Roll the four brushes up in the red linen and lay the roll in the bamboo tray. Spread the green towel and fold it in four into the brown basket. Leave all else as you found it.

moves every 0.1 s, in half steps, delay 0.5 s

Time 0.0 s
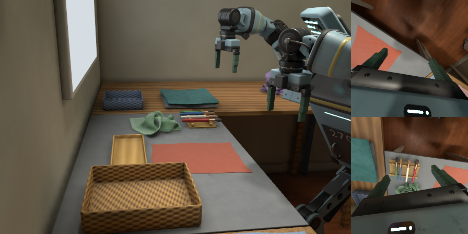C517 R555556599500600500548500413110e618518640 L583569482500600500548500412110e639536433

hold
E510503
E535511
E569523
E600533
E617538
E614537
E593530
E558519
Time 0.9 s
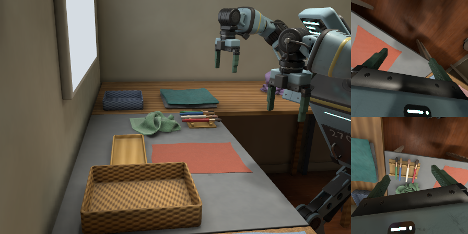C517 R555556599500600500548500413110e618518640 L583569482500600500548500412110e639536434

hold
hold
hold
hold
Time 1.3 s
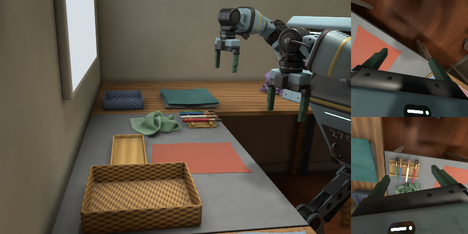C517 R555556599500600500548500413110e618518640 L583569482500600500548500412110e639536434

hold
hold
R500498500 L500498500
R502490501e491506511 L502488501e489512499
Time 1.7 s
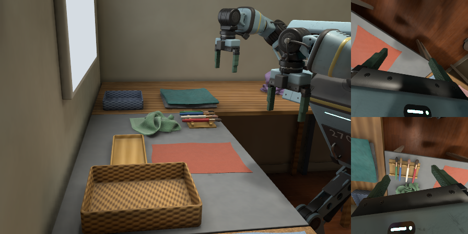C517 R555556599500600500548500413110e618518640 L583569482500600500548500412110e639536434

R502474501e481504522 L503472502e481518501
R501458503e479492521 L501458503499500502500e480512507
R502450501500500500500e483480514 L499450502e483500514
R500450500e486474508 L500452500e488490514
R498458499e490470506 L501458498e496476511
R498462499e493470505 L498462499e502466508
R500464500e491472504 L498464499e505462507
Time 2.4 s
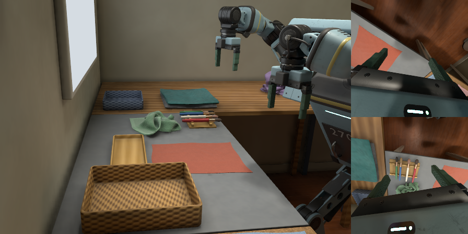C517 R556553600500600500549500413110e616519642 L583565482500600500548500413110e637538434

R498468499e490476506 L498470499501500498500e504466505
R498482499e489484508 L498482499e503476502
R498496499e493496505 L498498499
Re496502503
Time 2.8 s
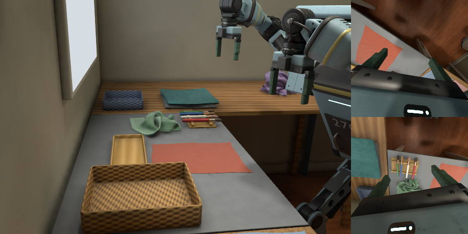C517 R556542600500600500549500413110e613513644 L583555482499600500548500412110e635535436

hold
hold
hold
B503500497
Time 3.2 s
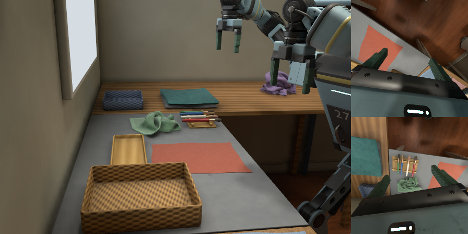C517 R556536600500600500549500413110e611508646 L583548482500600500548500412110e635528437

L500498500 B513501487
B527501473
B541501459
B551501449
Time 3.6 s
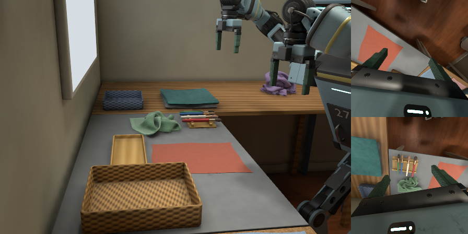C517 R555536599500600500549500413110e610509646 L583549482500600500548500412110e635528437

B558500442
B561500439
B561500439
B556500444
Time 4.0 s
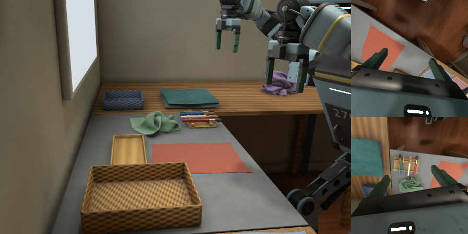C517 R554535602499600500545500411110e610509646 L577548484499600500545501411110e627528436

B547500452
B536501463
R506498501 B523501476
B509500490
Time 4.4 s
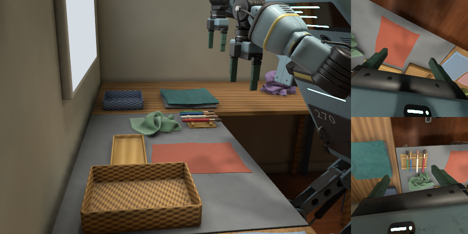C517 R544536613500600500530500405110e608509647 L547549493500600500529501404110e589528438

hold
hold
hold
hold
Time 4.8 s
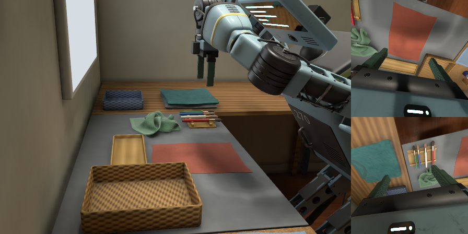C517 R537536625500600500514500401110e605509649 L521549506500600500514500401110e553528445

hold
hold
hold
R507524525498508500460e524506505 L503520464500524500460e506498456
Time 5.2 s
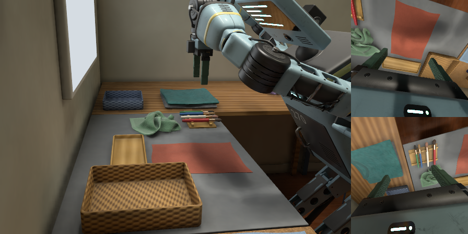C517 R538536626500600500514500401110e606509649 L521548507500600500513500401110e553528446

R515550553496518499460e543512512 L505540430500550500460e520494414
R517562555494520501460e544520516 L508548414500560500460e530492401
R514564546494516499460e537518513 L509546416500560500460e532492410
R509568536494514497460e524522513 L507548416500560498463e536500416
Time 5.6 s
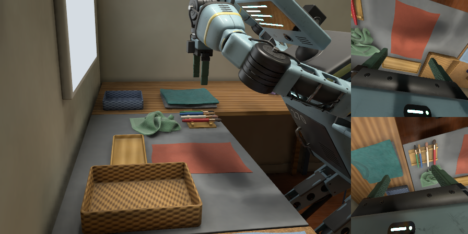C517 R537536626500600500514500401110e606509649 L520549507500600500513501401110e553528446

R504570527494512497470e516530516 L507548416500560498500e535510422
R500572516494508497500e506532517 L507548416500560500500e530526427
R497570506494506497500 L507546416500560500500e530536431
R493568495 L507546416498558500500
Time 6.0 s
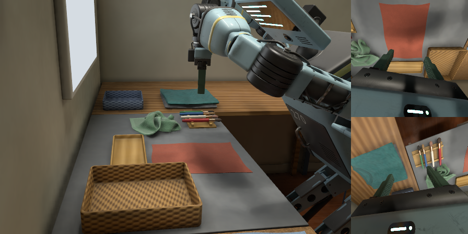C517 R540544634499600497503497400080e612511651 L521555495499600500484500401073e556527431

R488566486496500497500 L507548416498558500500
R485564480496498497500 L509548416500560498500
R481562473498496498500 L507546418500560498500
R478556467502494500500 L507546418500560500500
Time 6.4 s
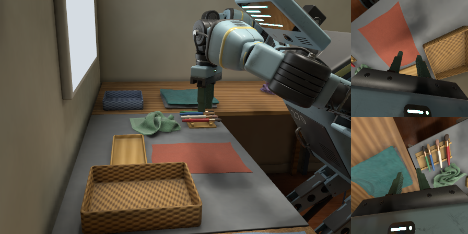C517 R541560640501600492495492400036e616517655 L523566477499600501443500418036e564530414

R475550460502492500500 L507544422500556500500e544524456
R476544454502490500500 L505528450498536500500e528510472
R474540452504490503500
R473536450508488503500
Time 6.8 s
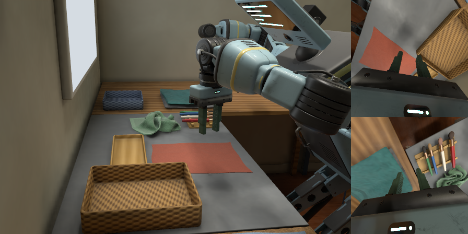C517 R539574638503599489494489401036e613523657 L524576459500600500413500451036e571539400

R473530450510486503500
R473524448509486505500
R474518450509486505500
R484510468505492505500
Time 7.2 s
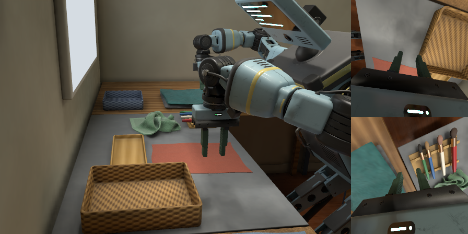C517 R534585629504599490499490400036e604529659 L525585443500600500401500486036e580545391

hold
hold
R502500502500500500500
hold
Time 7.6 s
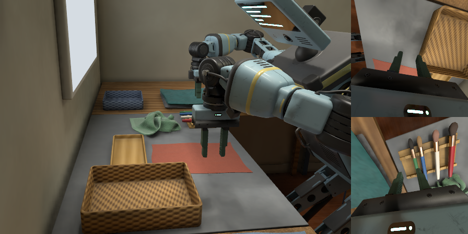C517 R527593617501600498511498401036e591526655 L525585444500600499401500487036e579545391

hold
R501500504
R503498508500502500500
R505498511500504500500
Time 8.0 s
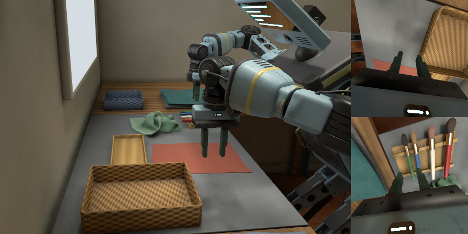C517 R526594614500600500513500401036e590525654 L525585444500600499401500487036e579545391

R504498513500504500500
R506498517500504500500
R507498519500506502500e519512511
R509498521498508502500e523512511
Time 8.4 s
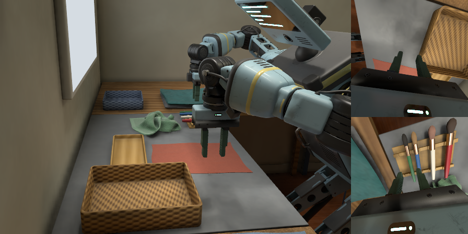C517 R526594615500600500513500401036e590525654 L525585444500600499401500487036e579545391

R511500522498508500500e521516511
R511502522498508500500e519520511
R509502519498506500500e517522510
R510504517498506500500e517524510
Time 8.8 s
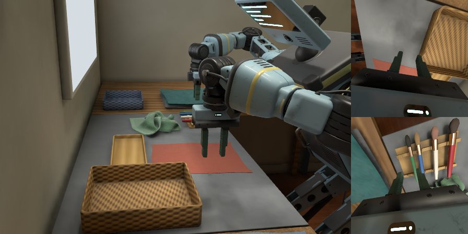C517 R527593618500600500510500401036e593527656 L525585444500600500401500486036e579545391

R512506514498506500500e515530510
R511506512496506499500e515532510
R509508509496504499500e511534510
R505508505496502499500e509536509
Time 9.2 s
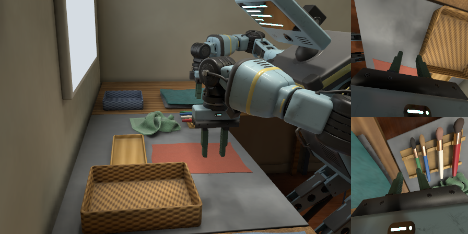C517 R529593623499600498504498400036e598532659 L525585444500600500401500487036e580545391

R504510499496502497500e499534506
R503510496e497538506
R501508494498500500500e495534503
R497506490498498500500e492534503
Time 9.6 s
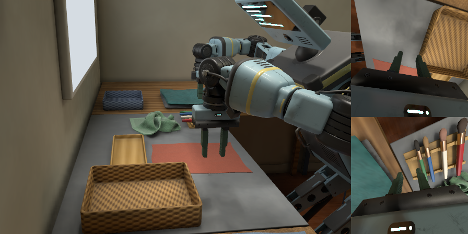C517 R531594626499600496499496400036e602539661 L525585444500600500401500487036e579545391

R496506485498496498500e488532502
R494504485498494498500e482528502
R492502485500494500500e480524499
R490500483502494500500
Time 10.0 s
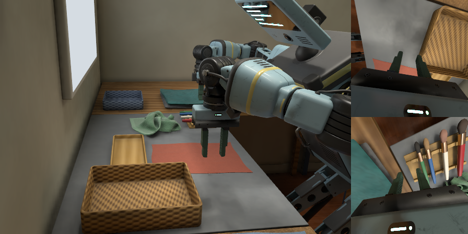C517 R532596626500600493498493400036e602545662 L525585444500600500401500487036e580545391

R491500481502494500500
R490496483502494500500e476514495
R490494485504494501500e475512495
R490494485504494501500
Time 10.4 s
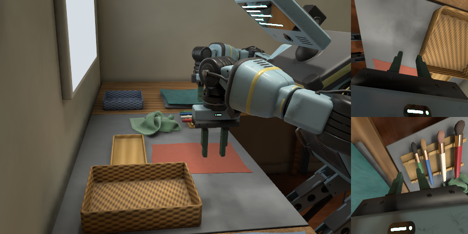C517 R531597623501600492501492400036e599551663 L525585444500600499401500486036e579545391

R490494486504494501500
R492492487504494501500e478504495
R491492489504494501500
R493492491504496501500
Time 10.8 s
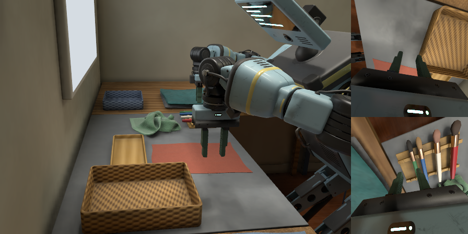C517 R529597619501600493505493400036e594556662 L525585444500600499401500486036e580544391

R495494493504496501500e486490498
R495494495e492480499
R495492495502498502500
hold
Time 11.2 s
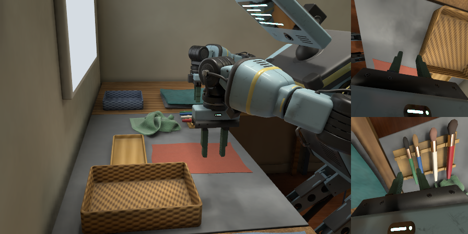C517 R527596616501600496510496401036e589558660 L525585444500600499401500487036e580544391

hold
R500500500502500500500
hold
hold
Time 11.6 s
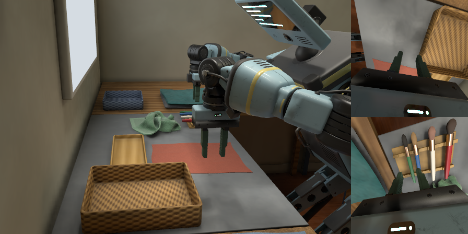C517 R526594615500600499513499401036e586556659 L525585444500600499401500487036e579545391

hold
hold
R502506500500500500488
R514536502
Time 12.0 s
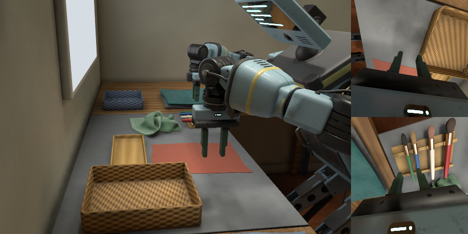C517 R526594614500600500513500401036e586556659 L525585444500600499401500487036e579544391

R524562503498498498500
R518548502
R506518501500500500500
hold
hold
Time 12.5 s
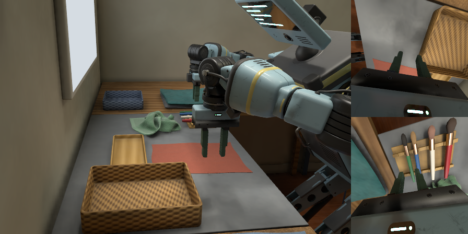C517 R526595614499600500513500401024e586556659 L525585444500600499401500487036e580545391

R500508502
R500518502
R500524500500502502500
R500524500
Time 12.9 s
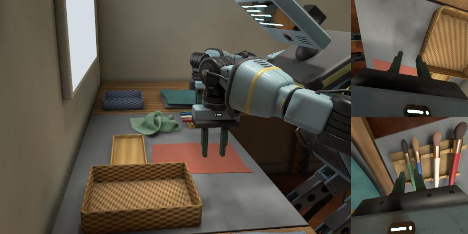C517 R529603615500600500514500401024e590556660 L525585444500600499401500487036e580545391

R500526500500500500500
R500524500500500498484
R498514498500500500500
R499504496
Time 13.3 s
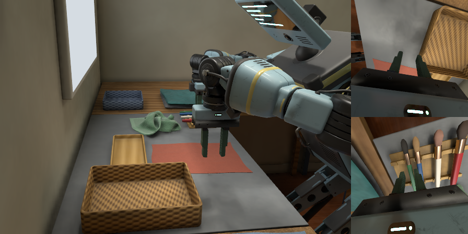C517 R529605615500600500514500401024e590557660 L525585444500600499401500487036e580545391

R501502496
R501502496
hold
hold
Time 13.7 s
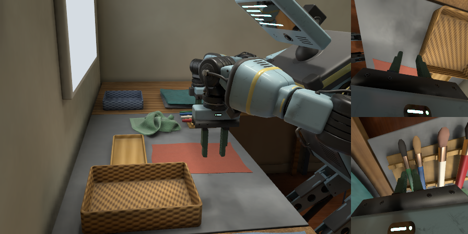C517 R529610615500600500513500401012e591557661 L525585444500600499401500487036e580545391

hold
R500466498
R497436490500496500500
R486444454500482500500
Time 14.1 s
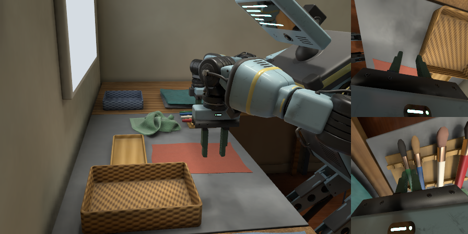C517 R529610614500600500513500401011e590557660 L525585444500600499401500487036e579544391

R475472414500468500500e423512471
R468494391500458500500
R467502387500456500500
R467506385500456500500
R467504387500456500500
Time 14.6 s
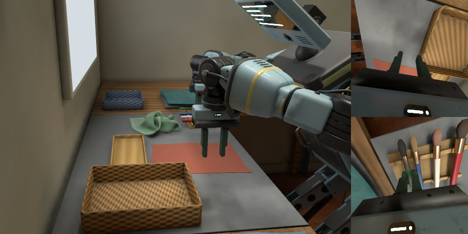C517 R529604613499600500514500401011e589557660 L525585444500600499401500487036e579545391

R467504385498454500500e412510417
R467506385498456500500e421506415
R467506387500456502500e428506409
R469506387500456502500e434506404
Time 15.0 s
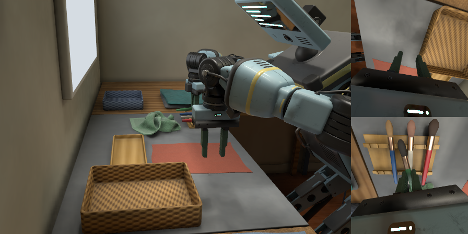C517 R522601592500600500541500409011e570561651 L525585444500600499401500486036e579545391

R467504385500456502500e443502401
R467504385500456500500e450500394
R467504387498456500500e458500391
R467504387498454502500e468496395
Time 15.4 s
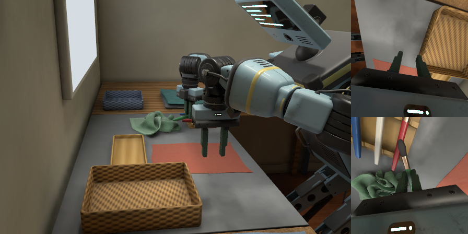C517 R515602567500600500569500428011e550563634 L525585444500600499401500486036e579544391

R467506387500454502500e475490390
R467506387500456502500e483488387
R467510387500456502500e492490382
R470514395498458502500e499490387
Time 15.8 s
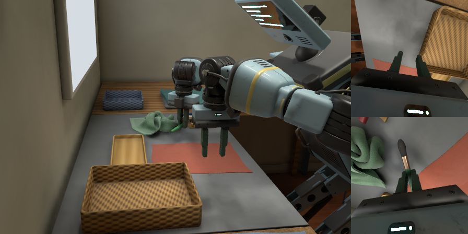C517 R508603542500600500589500455011e537564611 L525585444500600499401500487036e579545391

R479524429500472500500
R488532466500488502500
R493540489498496502500
R496540497
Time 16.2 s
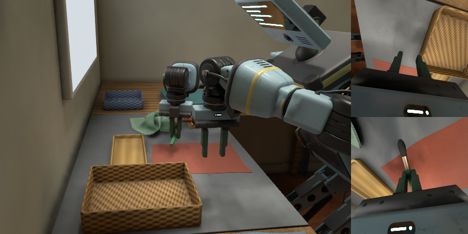C517 R501604518500600500599500487011e531562587 L525585444500600499401500487036e579545391

R500524502
R500508502
hold
hold
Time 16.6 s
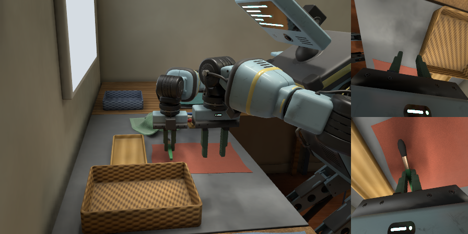C517 R496608501500600501600500509011e532562569 L525585443500600499401500487036e579545391

R500500500500500500510
hold
hold
hold
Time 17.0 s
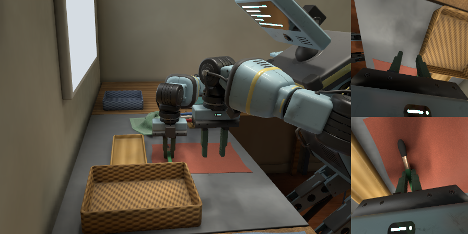C517 R496614501500600500600500509011e532565569 L525585444500600499401500487036e579545391

R502494502500500500514
R503464508500504500500
R507434523500510500500
R518444561500526500500
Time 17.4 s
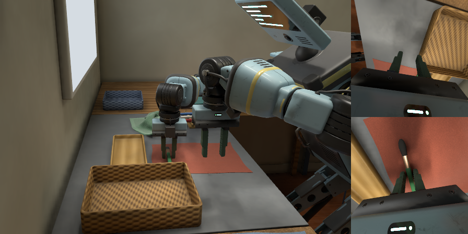C517 R496614501500600500600500509021e532565569 L525585444500600499401500487036e579545391

R529474601500542500500e497500611
R536492624500550498500e506508630
R539496626500550498500e517510627
R540496624500550498500e527510625
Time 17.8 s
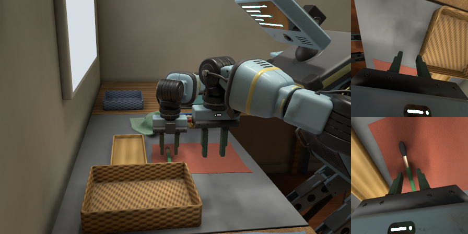C517 R496609503500600499600500507035e532564570 L525585444500600499401500487036e579545391

R540496624500552498500
R537496626500552498500
R538498624500552498500
R540498624500552498500
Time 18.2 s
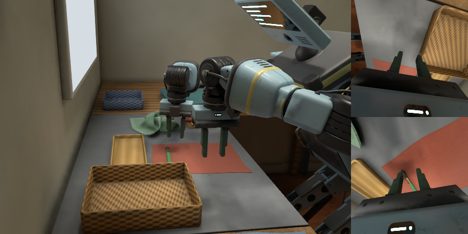C517 R503603524499600500597501477035e532563590 L525585444500600500401500487036e579545391

R540496624500550498500e576490607
R537496626502550498500e585484602
R538494624502552498500e591484591
R538496622500552498500e600484582
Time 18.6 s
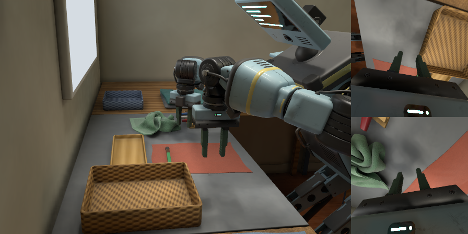C517 R511602551499600499582500443035e540564617 L525585444500600500401500487036e579545391

R538498622500550498500e607480575
R535506614500546500500
R529516597502538500500
R517512557502522500500
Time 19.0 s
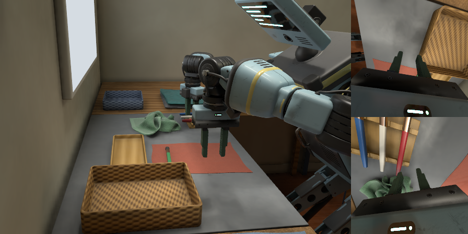C517 R520601578499600500554500416035e556563640 L525585444500600500401500487036e579545391

R506506519500508498500
hold
hold
R500516500
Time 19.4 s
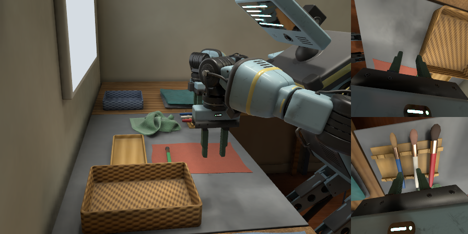C517 R528601603499600500521500402035e578559656 L525585444500600500401500487036e579545391

R500532500
R500538500
R500536500500500502473
R500522500
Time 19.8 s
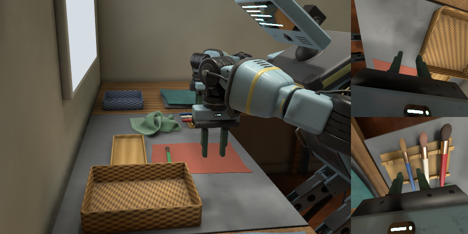C517 R529603607500600500514500401035e585558659 L525585444500600500401500486036e580545391

hold
hold
hold
hold
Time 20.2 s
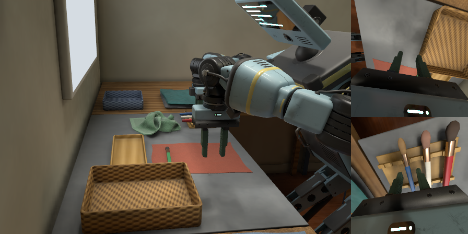C517 R529609607500600500514500401035e585559659 L525585444500600499401500487036e579545391

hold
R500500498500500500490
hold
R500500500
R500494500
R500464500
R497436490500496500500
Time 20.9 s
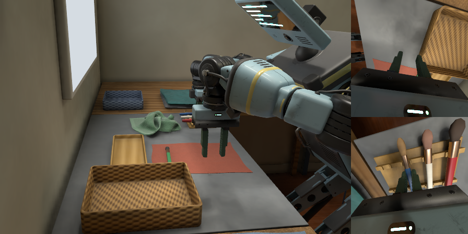C517 R529611607500600500514500401012e586559659 L525585444500600499401500487036e579545391

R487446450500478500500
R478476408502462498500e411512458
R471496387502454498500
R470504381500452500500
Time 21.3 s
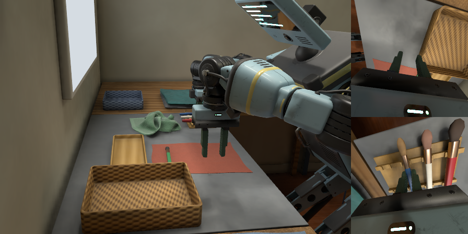C517 R529611607500600500514500401012e586559659 L525585444500600499401500487036e579545391

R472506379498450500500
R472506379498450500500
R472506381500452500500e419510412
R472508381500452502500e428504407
